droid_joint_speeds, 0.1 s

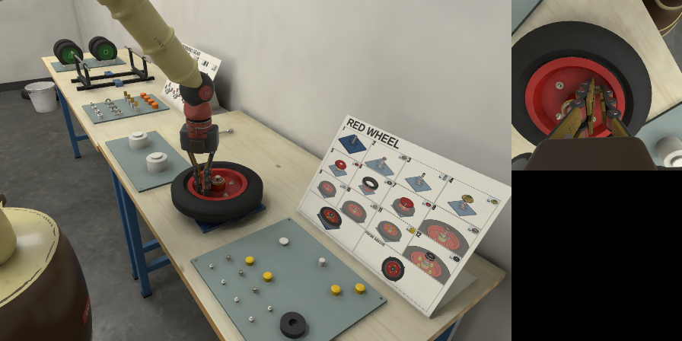R joints -28 16 25 103 0 36 132, 487 248 65, 0 0 -100, -97 23 0, 7. Torso joints 235. Base. Camera 461 -579 612, 18 84 -52, 98 -19 3

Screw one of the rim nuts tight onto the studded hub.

[0.00, 0.00, 0.00, 0.00, 0.00, 0.00, 0.00, 0.83, 0.000, 0.000, 0.000, 0.00]
